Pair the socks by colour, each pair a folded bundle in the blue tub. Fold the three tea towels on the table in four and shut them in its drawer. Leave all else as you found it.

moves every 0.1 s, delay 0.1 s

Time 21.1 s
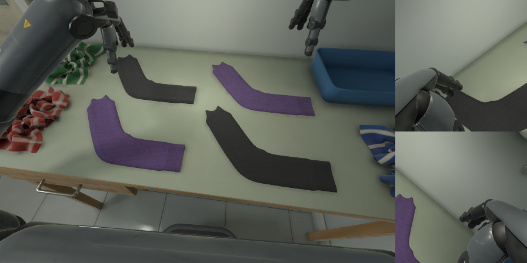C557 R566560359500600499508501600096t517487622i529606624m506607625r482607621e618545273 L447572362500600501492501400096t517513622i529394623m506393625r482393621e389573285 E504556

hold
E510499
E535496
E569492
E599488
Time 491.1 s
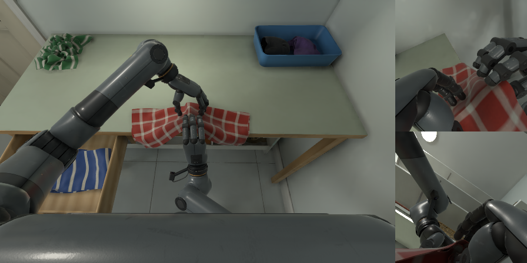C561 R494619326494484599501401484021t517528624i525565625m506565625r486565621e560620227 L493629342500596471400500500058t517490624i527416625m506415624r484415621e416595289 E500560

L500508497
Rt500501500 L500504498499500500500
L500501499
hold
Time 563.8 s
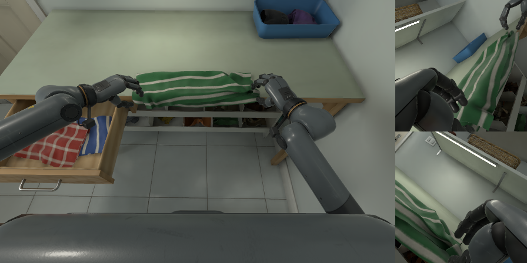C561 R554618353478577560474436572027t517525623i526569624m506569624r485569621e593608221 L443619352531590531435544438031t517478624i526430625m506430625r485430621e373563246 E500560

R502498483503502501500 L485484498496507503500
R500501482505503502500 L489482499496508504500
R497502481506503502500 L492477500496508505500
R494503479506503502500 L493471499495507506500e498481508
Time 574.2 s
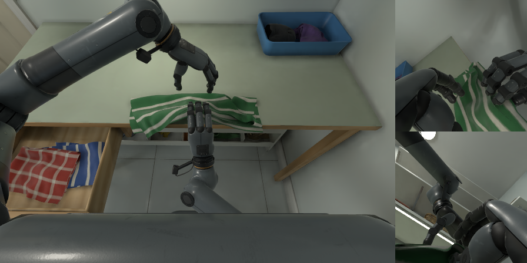C561 R498604327493485599501401486021t517528624i525566625m506566624r486565621e565619223 L498597345500600496400500500073t517498624i528409625m506409625r483409621e403567299 E500560

R500489498 L501502505492500500500
R500490497 L500501504492500500500
R500493498 L500501502494500500500
R500495499 L500501501496500500500
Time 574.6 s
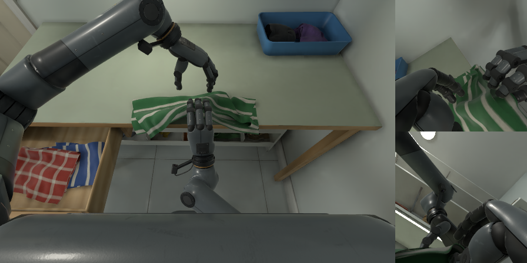C561 R498600326493486599501401486021t517528624i525566625m506566624r486565621e565619221 L498598346500599485400500500073t517498624i528409625m506409625r483409621e407568301 E500560

hold
hold
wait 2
L503501500498500500500
L506504500497500500500
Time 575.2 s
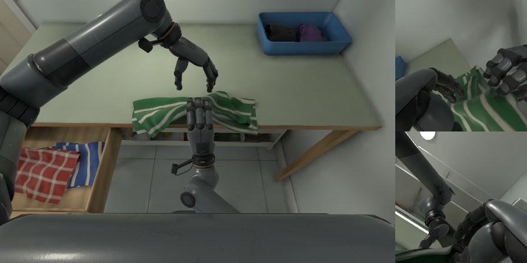C561 R498600326493485599501401486021t517528624i525566625m506566624r486565621e565619221 L498598346500599483400500500073t517498624i528409625m506409625r483409621e408568302 E500560

L509508499495500500500
L510511498493500500500
L507514496494500500500
L503516495496500500500
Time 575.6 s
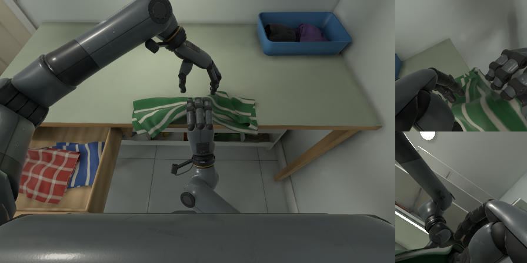C561 R498600326493486599501401486021t517528624i525566625m506566624r486565621e565619221 L502603345500596474400500500073t517498624i528409625m506409625r483409621e411570303 E500560

L501517494496500500500
L501517494496500500500
L501519493497500500500
L501519493497500500500
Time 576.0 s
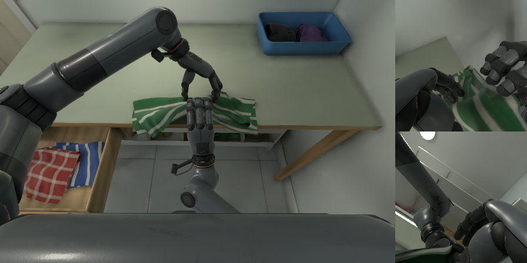C561 R498600326493486599501401486021t517528624i525566625m506566624r486565621e565619221 L502610343500595469400500500073t517498624i528409625m506409625r483409621e412574302 E500560

L500515494
L500510496499500500500
hold
L500501500
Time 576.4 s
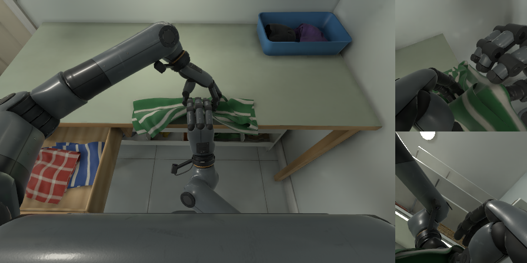C561 R498600326493485599501401486021t517528624i525566625m506566624r486565621e565619221 L502616340500594466400500500073t517498624i528409625m506409625r483409621e412576301 E500560

Le498496501
hold
hold
hold
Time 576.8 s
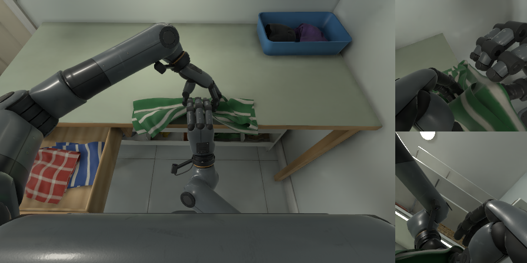C561 R498600326493485599501401486021t517528624i525566625m506566624r486565621e565619221 L502615340500594466400500500072t517498624i528409625m506409625r483409621e412575301 E500560

Lt500498500i500504500m500504500r500503500
L500501499t500497500i500505500m500505500r500504500
Lt500496500i500505500r500504500
L500501499i500505500m500505500r500504500
L500501500t500496500i500505500m500505500r500504500
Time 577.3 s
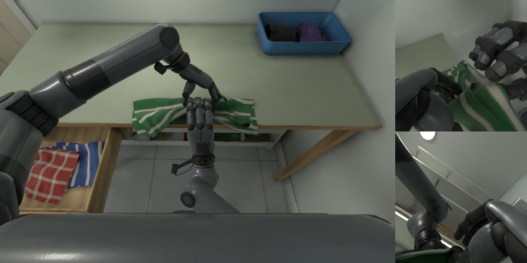C561 R498600326493485599501401486021t517528624i525566625m506566624r486565621e565619221 L502616340500594466400500500064t517495624i527415625m506414625r484413621e412575301 E500560

L500501500i500505500m500505500r500505500
L500501499t500497500i500505500m500505500r500505500
L500501499t500496500i500505500m500505500r500505500
L500501499i500505500m500506500r500505500
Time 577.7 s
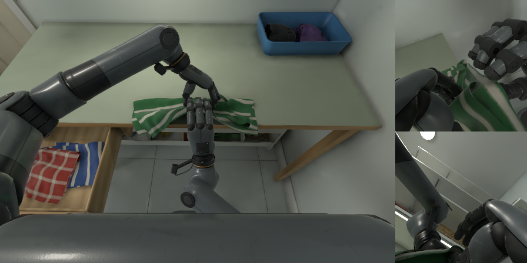C561 R498600326493485599501401486021t517528624i525566625m506566624r486565621e565619221 L502616340500594466400500500052t517491624i526422625m506422625r484420621e412575301 E500560

L500501500t500496500i500505500m500506500r500505500
Lt500496500i500505500m500506500r500505500
Lt500496500i500505500m500506500r500505500
Lt500495500i500505500m500506500r500506500
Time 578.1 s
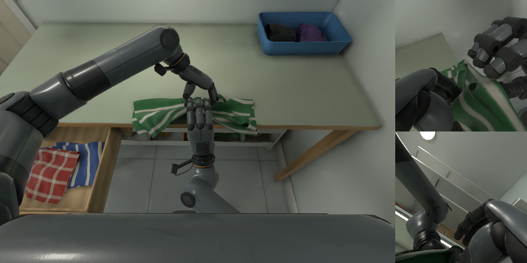C561 R498600326493485599501401486021t517528624i525566625m506566624r486565621e565619221 L502617340500594466400500500043t517487624i526427625m506428625r485425621e412575301 E500560

Lt500495500i500505500m500506500r501506500
Lt500495500i500505500m500506500r501506500
Lt500494500i500505500m500506500r501506500
Lt500494500i500505500m500506500r501506500
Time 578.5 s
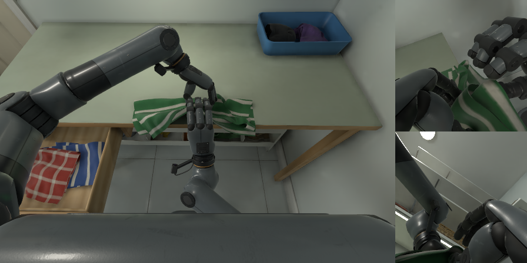C561 R498600326493485599501401486021t517528624i525566625m506566624r486565621e565619221 L502617340500594466400500500030t517481624i525433625m506435625r486433621e412575301 E500560

Lt500494500i500505500m500506500r501506500
Lt500494500i499505500m500506500r501506500
Lt500494500i499505500m500507499r501506499
Lt500494500i499506500m500507499r501506499
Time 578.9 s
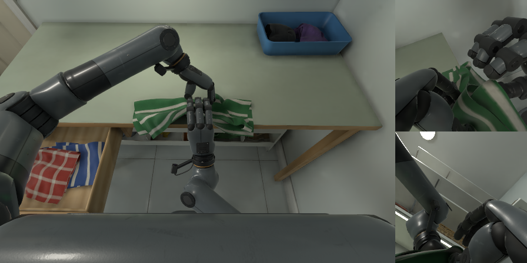C561 R498600326493485599501401486021t517528624i525566625m506566624r486565621e565619221 L502617340500594466400500500017t517474624i525439625m506443625r486440621e412575301 E500560

Lt500493500i499506500m500506500r501506500
Lt500493500i499506500m500506500
Lt500493500i499506500m500506500r500505500
Lt500493499i499507499r501506500
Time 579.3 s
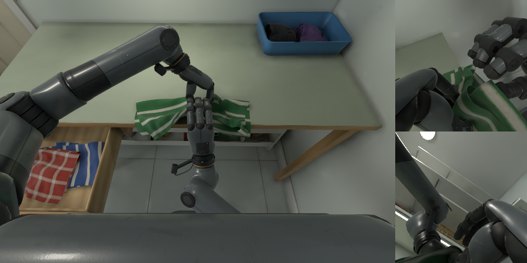C561 R498600326493485599501401486021t517528624i525566625m506566624r486565621e565619221 L502617340500594466400500500003t517468625i524446626m506450626r487447621e412575301 E500560

Lt500491499i499508498r501506500
Lt500494499i500505499
Lt501485495i499508497m500506497
Lt503474490i499514494m500509495
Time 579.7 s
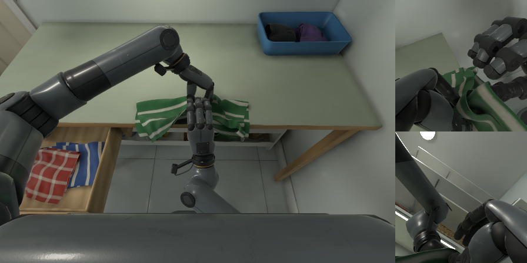C561 R498600326493485599501401486021t517528624i525566625m506566624r486565621e565619221 L502617340500594466400500500001t516467625i524448625m506450626r487452621e412575301 E500560

Lt504466485i498519491m500511493
hold
Lt504467486
hold
Lm500512494
R500500498
R500500494499500500500
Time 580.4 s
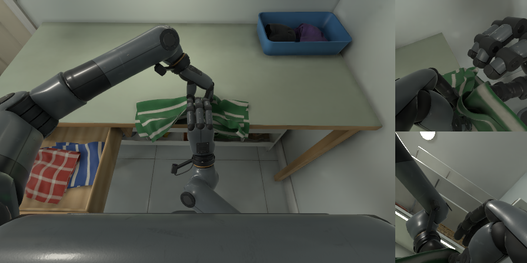C561 R498600326493485599501401486021t517528624i525566625m506566624r486565621e565619221 L502617340500594466400500500000t516466624i524449625m506449626r487452622e412575301 E500560

R500500489 L500498500
R500500481 L500495500501500500500
R500501476499500500500 L500492500502500500500
R501502476 L500490499503500500500
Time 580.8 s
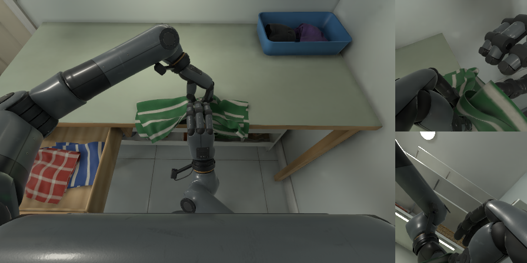C561 R498600320493487599501401487021t517528624i525566625m506566624r486565621e567617215 L502615340500594467400500500000t516466624i524449625m506449626r487452622e411575301 E500560

R502503478499500500500e511494488 L499488499503500500500
R505506481497499500500e513493488 L499484499505499500500
R510510484496498499500e514491485 L498479499507499499500
R514512485496498499500e516490485 L497474499508500499500
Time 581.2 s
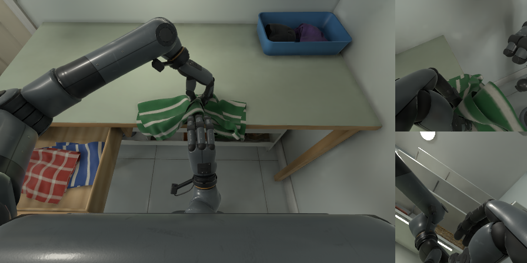C561 R499602311492491599501400491021t517528624i525566625m506566624r486565621e572614209 L502609340500596474400500500000t516466624i524449625m506449626r487452622e408572300 E500560

R517515487496499500500e517489487 L497473498507500499500
R519516490495499500500 L497472498507500499500
R519516492495499500500 L496473499507500500500
R518516494495499499500 L496474499506500500500
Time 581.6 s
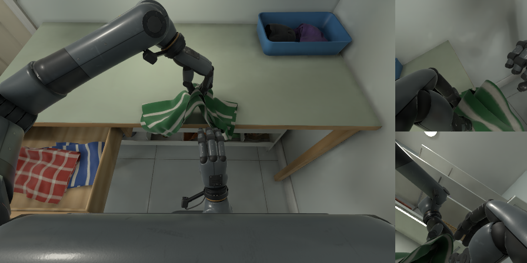C561 R507609306489498599500400498021t517528624i525566625m506566624r486565621e579609203 L500598340502599485400502500000t516466624i524449625m506449626r487452622e404567299 E500560

R518515496495499499500 L495475498505500499500
R519515496495499499500 L494475498504500499500
R519514497495499499500 L493475498504500500500
R519515498494499499500 L493475498505500500500
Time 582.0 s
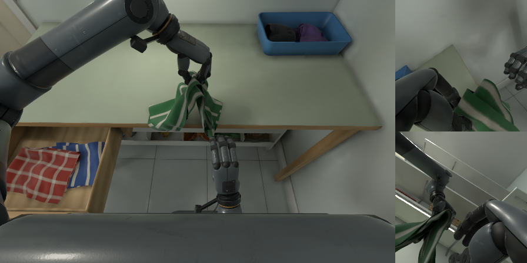C561 R516617303487506599499400506021t517528624i525566625m506566624r486565621e585604200 L498585339503600494400503500000t516466624i524449625m506449626r487452622e401563298 E500560

R519514498494499500500 L492476498505500499500
R519514498495499500500 L492476498504500499500
R518513499496499499500 L492476498
R517513499496499499500 L491477498501500500500
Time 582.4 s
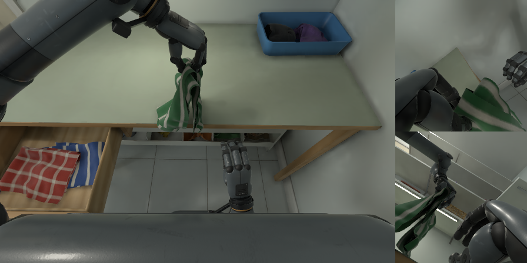C561 R523622303485513598498401513021t517528624i525566625m506566624r486565621e590600199 L495576339504600500400504500000t516466624i524449625m506449626r487452622e398559297 E500560

R516512499496499499500 L490477498
R515512499496500499500e511493501 L490476498500500499500
R515512499496500499500e511493502 L489477497
R515511500496499500500e509493500 L489478497
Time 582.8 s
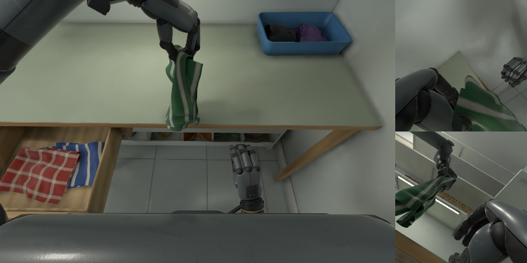C561 R530628302484519597497402519021t517528624i525566625m506566624r486565621e595597199 L490566338505600500400505500000t516466624i524449625m506449626r487452621e396555296 E500560

R514510500497499500500 L490479498
R510507500498499499500 L492484498500500499500
R506504500 L495491499
R502501500499500500500
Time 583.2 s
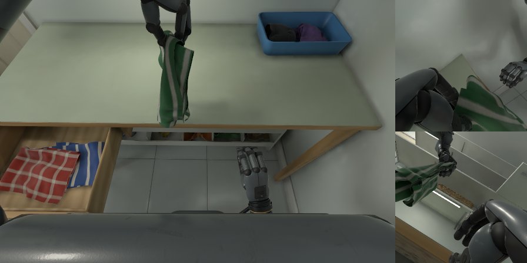C561 R535632302483523596495403523021t517528624i525566625m506566624r486565621e597595199 L486558337506600501400506500000t516466624i524449625m506449626r487452621e395553295 E500560

L499499500
hold
hold
hold
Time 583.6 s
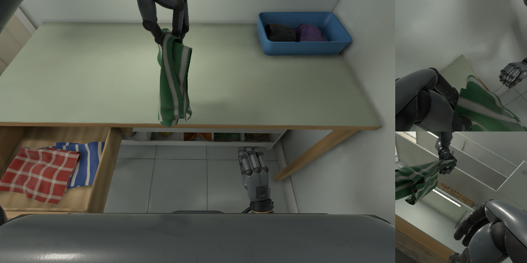C561 R535632302483524596496403524021t517528624i525566625m506566624r486565621e598594199 L486557337506600500400506500000t516466624i524449625m506449626r487452621e395552295 E500560

hold
hold
hold
hold
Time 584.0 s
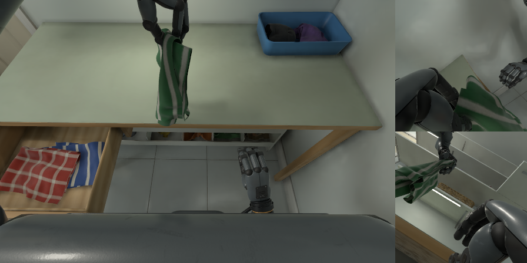C561 R535632302483524596496403524021t517528624i525566625m506566624r486565621e598595199 L486557337506600500400506500000t516466624i524449625m506449626r487452621e395552295 E500560

hold
hold
hold
hold
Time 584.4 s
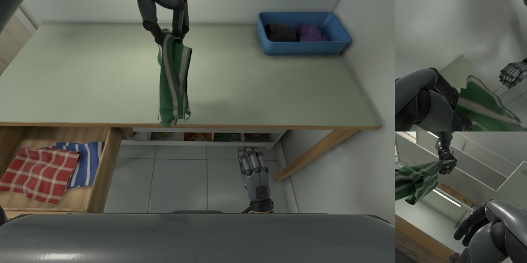C561 R535632302483524596496403524021t517528624i525566625m506566624r486565621e597595199 L486557337506600500400506500000t516466624i524449625m506449626r487452621e395552295 E500560

hold
hold
hold
hold
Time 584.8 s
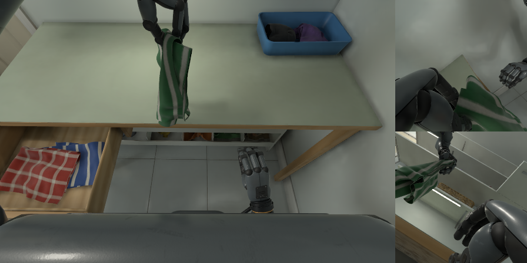C561 R535632302483524596496403524021t517528624i525566625m506566624r486565621e597595199 L486557337506600500400506500000t516466624i524449625m506449626r487452621e395552295 E500560

hold
hold
hold
hold
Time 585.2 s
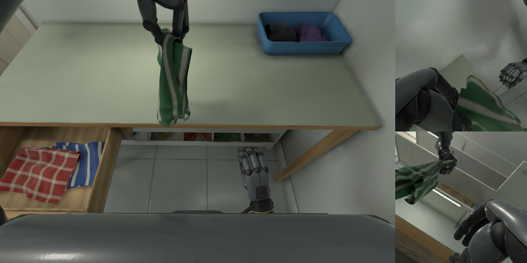C561 R535632302483524596496403524021t517528624i525566625m506566624r486565621e597595199 L486557337506600500400506500000t516466624i524449625m506449626r487452621e395552295 E500560

hold
hold
hold
hold
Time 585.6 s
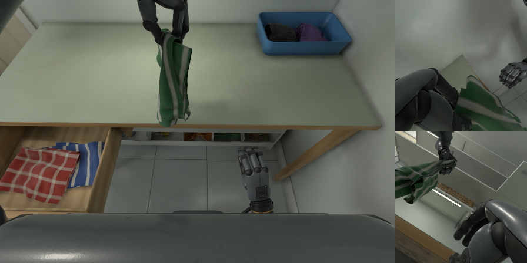C561 R535632302483524596496403524021t517528624i525566625m506566624r486565621e597595199 L486557337506600500400506500000t516466624i524449625m506449626r487452621e395552295 E500560

hold
hold
hold
hold
